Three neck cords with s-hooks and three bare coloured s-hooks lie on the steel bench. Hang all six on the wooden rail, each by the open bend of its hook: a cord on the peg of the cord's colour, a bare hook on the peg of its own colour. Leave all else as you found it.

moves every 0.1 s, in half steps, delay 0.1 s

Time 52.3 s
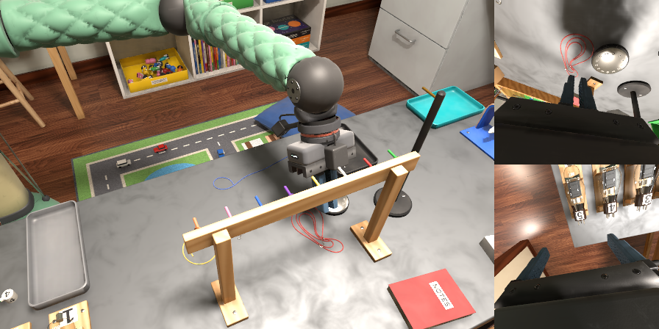C547 R367603231500600500592500539110e255598258 L539632346515589456586510551010e460598475

L495508502511524491500
L495510502508518494500
L497512501503510497500
L497512501
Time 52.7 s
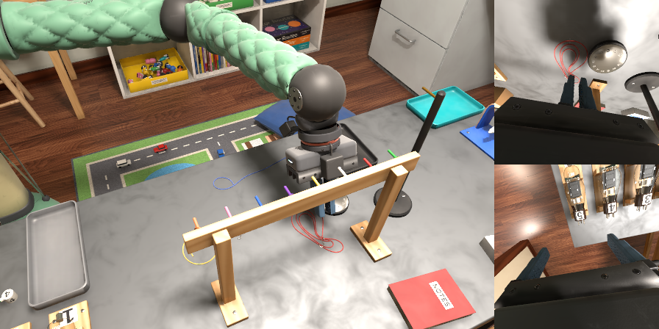C547 R367603231500600500592500539110e255598258 L538635346513591461594501534010e461601472

L497508503
hold
L497496501
hold
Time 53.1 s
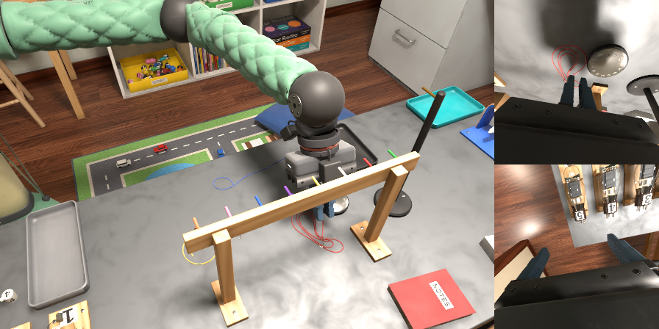C547 R367603231500600500592500539110e254598258 L538637346513591461594500533010e461601473

hold
hold
L502508494501514498500
L506520487501524498500
L506524489500518500500
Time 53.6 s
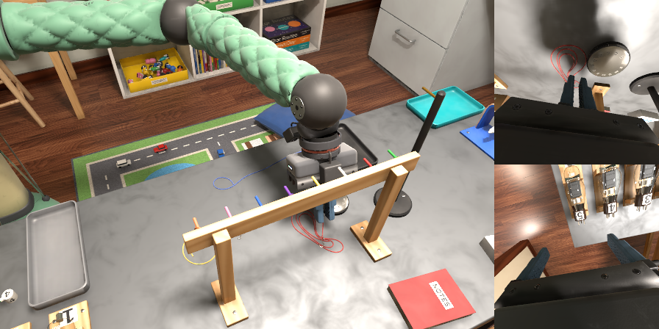C547 R367602231500600500592500539110e255598258 L539639345511591461596500526010e461602471

L501516496
L497506503
L497500503
L497498501
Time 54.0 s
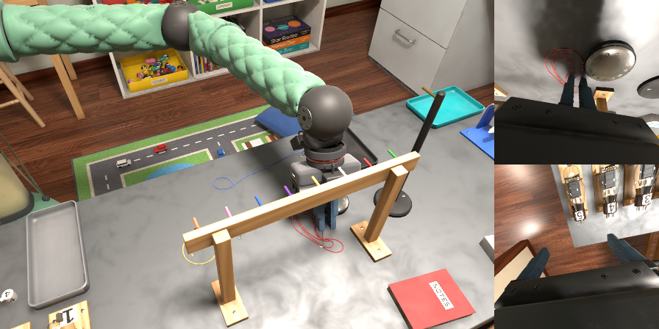C547 R367603231500600500592500539110e255598258 L539643344509591460598500521010e462604469

L497498501500500500497
L497498501
hold
L497498501500500500497
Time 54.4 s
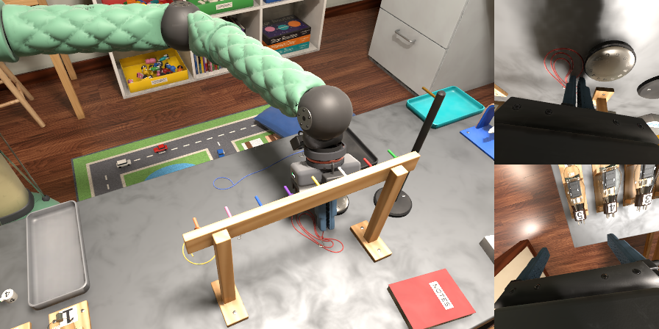C547 R367603231500600500592500539110e255599258 L539643344509591460598500521005e462605469

hold
hold
hold
L497496501
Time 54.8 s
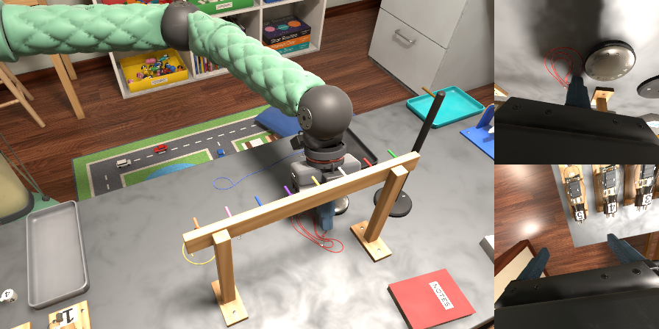C547 R367603231500600500592500539110e255599258 L539643344509591460598500521000e462605469

L495490502
L494482504
L491470508
L487460514
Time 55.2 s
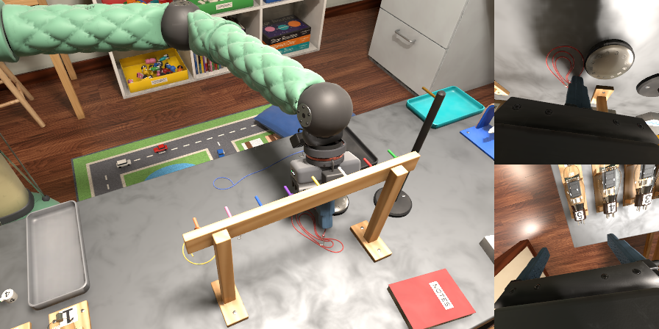C547 R368603231500600500592500539110e255599258 L539641344509591460598500521000e462604469

L482458523
L475466530
L473476537
L471488543
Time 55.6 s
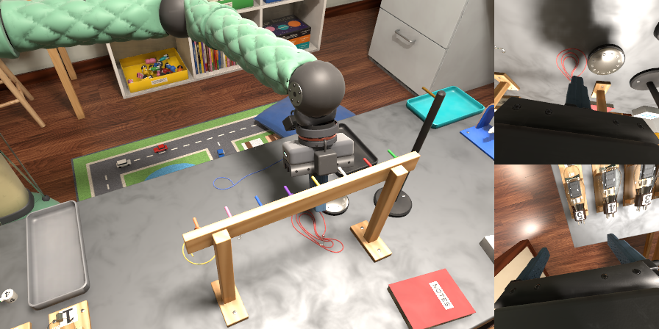C547 R367603231500600500592500539110e254598258 L535634349509591460598500521000e460599475

L473494543
L474504544
L476514540
L479522537
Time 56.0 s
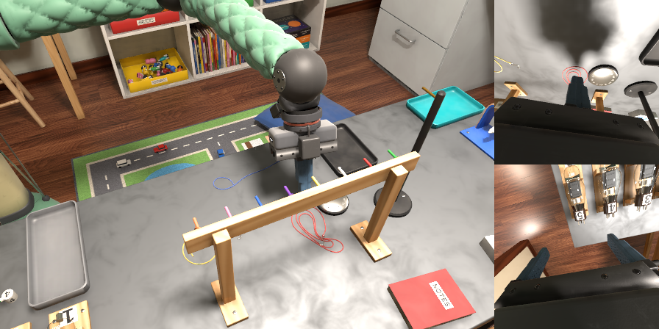C547 R367603231500600500592500539110e254599258 L530635358509591460598500521000e457586486

L480526535
L476526532
L471522530e490484518
L464514526e490486518
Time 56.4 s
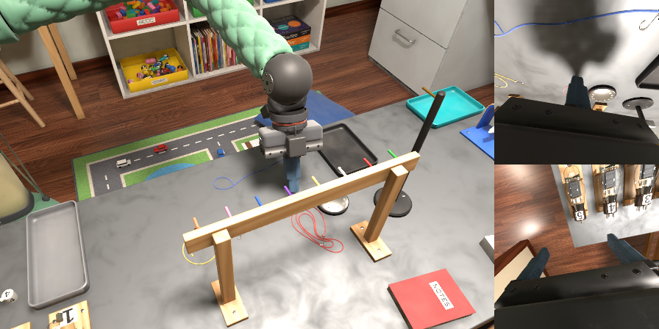C547 R367603231500600500592500539110e255599258 L525641365509591460598500521000e453577493

L458504519e490488516
L464500513
L474498508500500500517
L486496504
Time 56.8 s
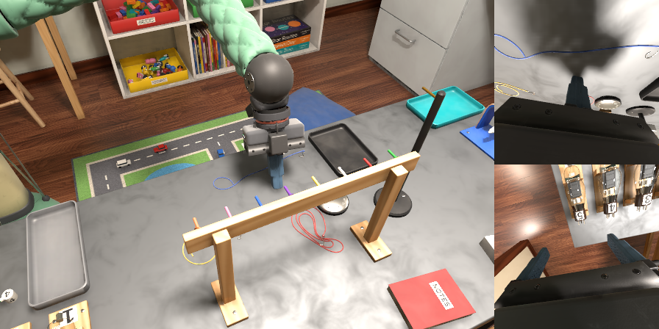C547 R367603231500600500592500539110e255599258 L518643369509591460598500521000e449571498

hold
hold
hold
L499488502
L503480499
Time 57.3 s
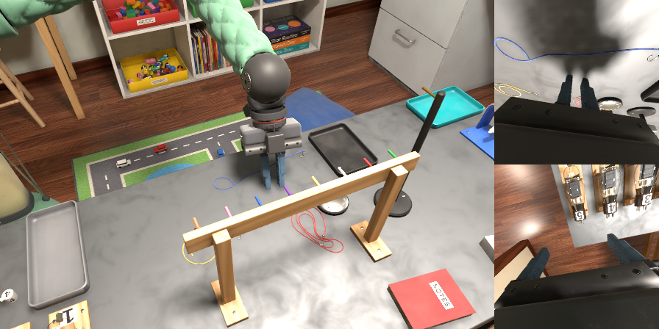C547 R367603231500600500592500539110e255599258 L517643369509591460598500521017e449570499

L511474493
L517474487
L517480487
L512488489
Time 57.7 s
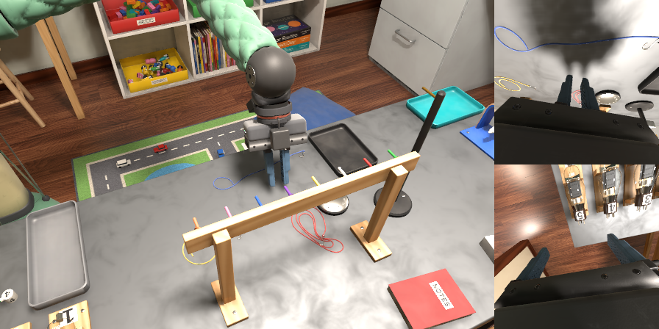C547 R367603231500600500592500539110e255599258 L519639367509591460598500521017e450572498

L508490494
L503492499
hold
hold
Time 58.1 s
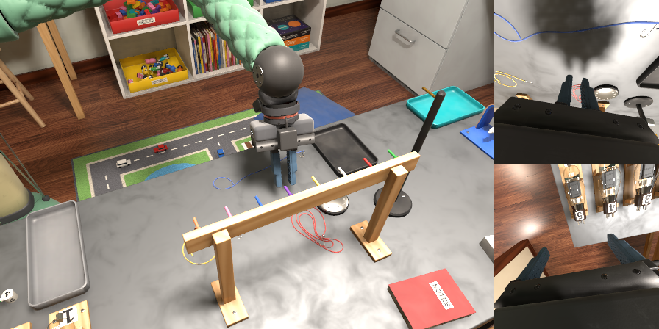C547 R367603231500600500592500539110e255599258 L522638366509591460598500521017e451574496

hold
L509496486502500501495
L520496471506500502500
L532500456508502501500
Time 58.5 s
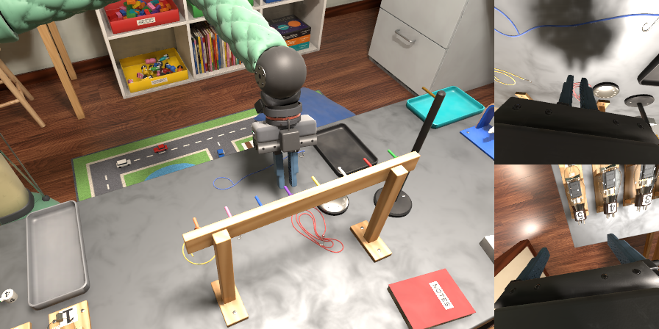C547 R367602231500600500592500539110e255599258 L523637363508592461598500521012e452576494

L540500444510502501500
R497496501 L545500441512500502500
L546500446510500501500
L539500454509500499500
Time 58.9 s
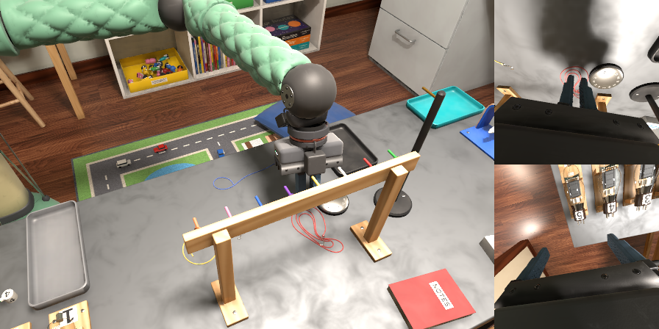C547 R368603231500600500592500539110e255598258 L533638352506595468598501520012e460596478

L530502468507500498500
R497496503 L519500481504500499500
L510496491503500499500
L504496495
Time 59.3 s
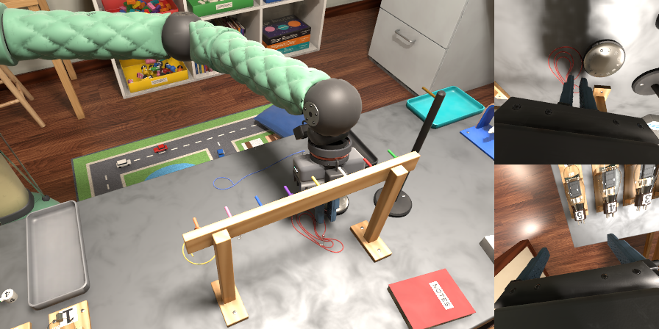C547 R368603231500600500592500539110e255598258 L539639345505596472598501520012e463608463

hold
R497496501 L499496502
L497496501500500500500
L497496501
hold
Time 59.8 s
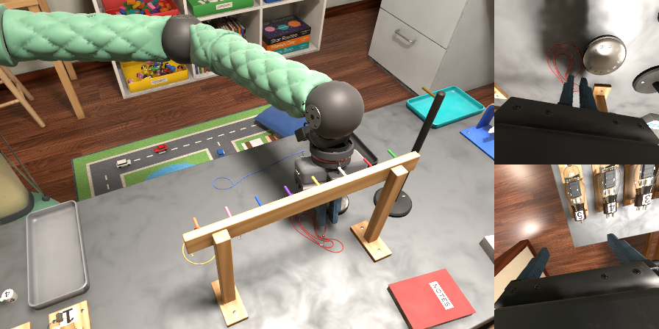C547 R367602231500600500592500539110e255598258 L540639344505596473598500520012e463609461

L497498501
L498504499
L501512498
L501514498
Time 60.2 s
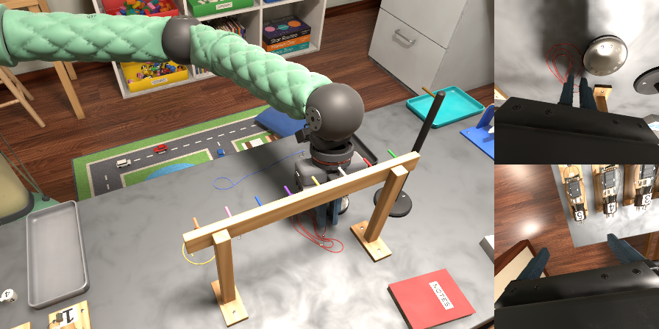C547 R367602231500600500592500539110e255598258 L540641344505596473598500520012e463609461

L499510497
L496504499
L496502501
hold
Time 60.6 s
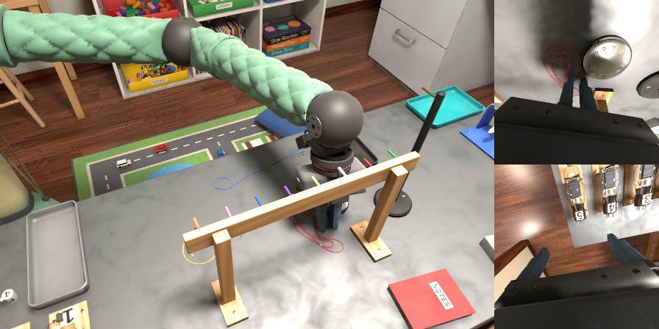C547 R368603231500600500592500539110e255598258 L540643344505596473598500520012e463610460

hold
R497498501
hold
L497500501500500500497
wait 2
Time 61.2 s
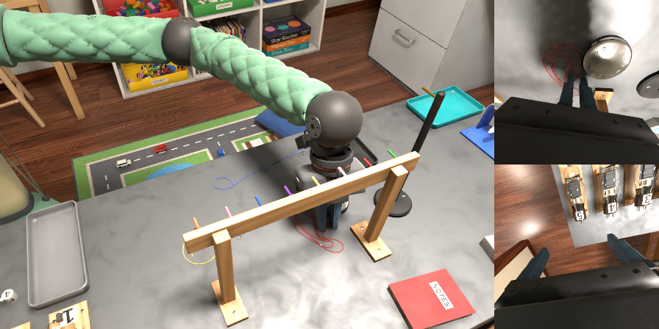C547 R367603231500600500592500539110e255599258 L540643344506596473598500520009e463610460

L497500501502500501497
hold
L496500501500500500497
hold
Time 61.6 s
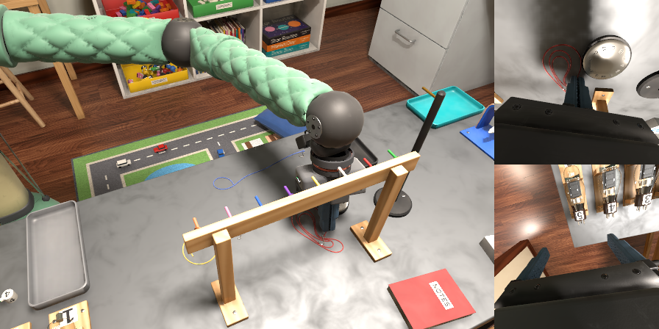C547 R367603231500600500592500539110e255598258 L540643344506596473598500520000e463610460

hold
L497500501
hold
hold
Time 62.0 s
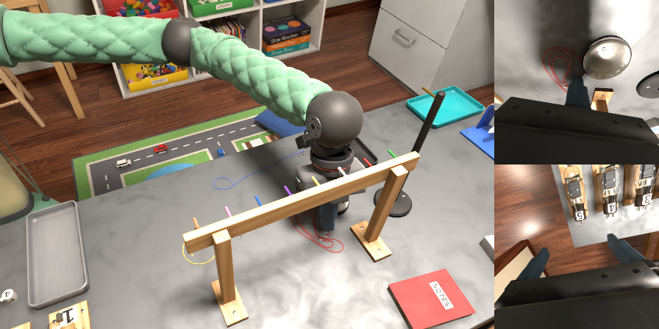C547 R367603231500600500592500539110e255598258 L540643344506596473598500520000e463610460

hold
hold
hold
hold
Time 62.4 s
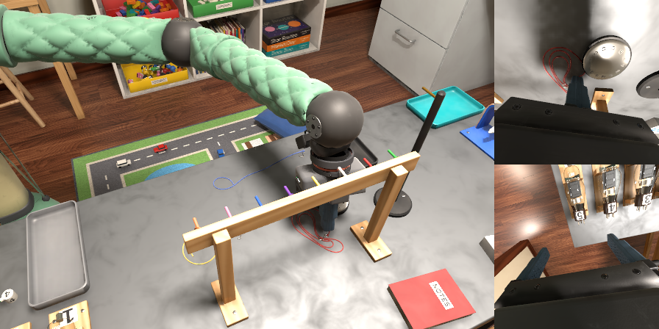C547 R367603231500600500592500539110e255598258 L540643344506596473598500520000e463610460

hold
hold
hold
hold
hold
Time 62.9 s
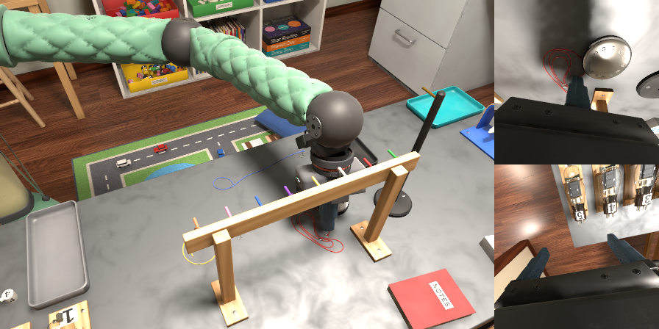C547 R367603231500600500592500539110e255598258 L540643344506596473598500520000e463610460

hold
hold
hold
hold
hold
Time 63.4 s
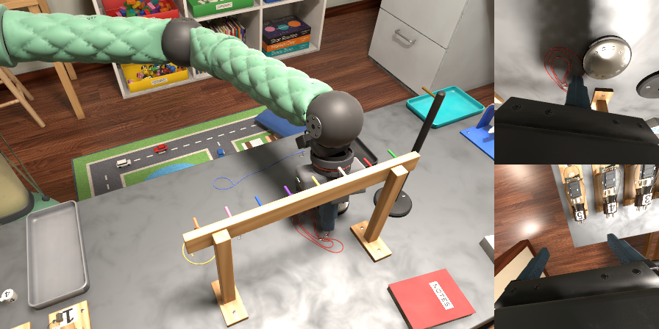C547 R367603231500600500592500539110e255598258 L540643344505596473598500520000e463610460

hold
hold
hold
hold
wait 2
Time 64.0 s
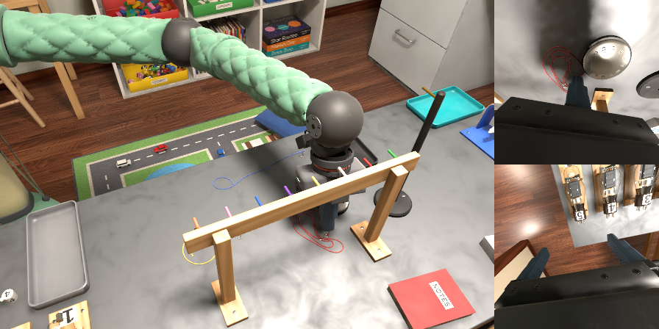C547 R367603231500600500592500539110e255598258 L540643344505596473598500520000e463610460

hold
hold
hold
hold
hold
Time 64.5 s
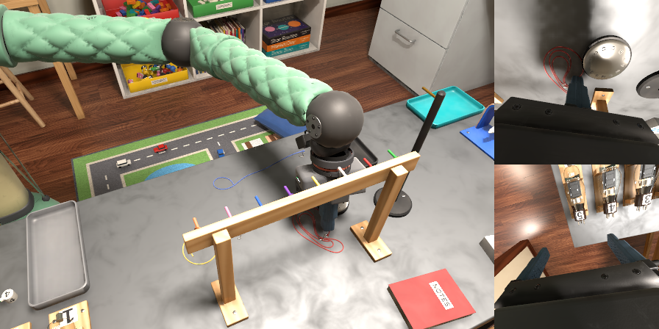C547 R367603231500600500592500539110e255598258 L540643344505596473598500520000e463610460

hold
hold
hold
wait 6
L496496501
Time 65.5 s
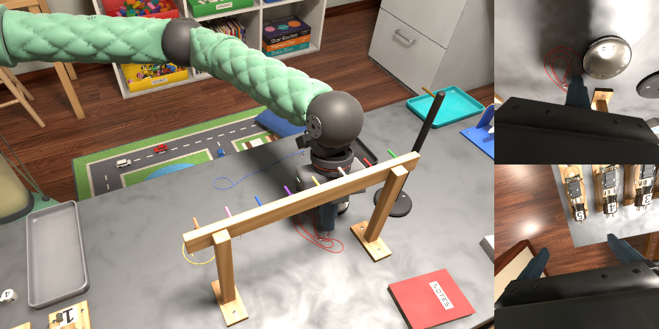C547 R367603231500600500592500539110e255598258 L540643344505596473598500520000e463610460

L496492501
L495488502
L494484504
L494480506
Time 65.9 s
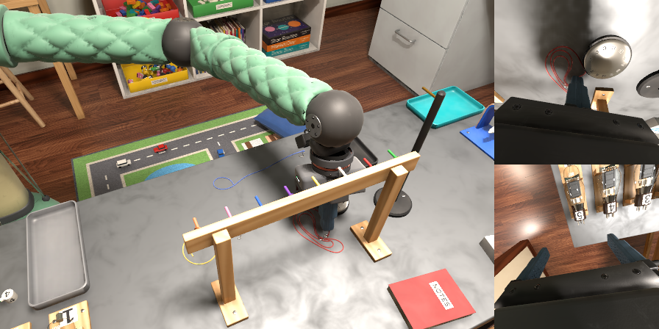C547 R368603231500600500592500539110e255599258 L540642344505596473598500520000e463610460

L494482506
hold
L497494503
hold
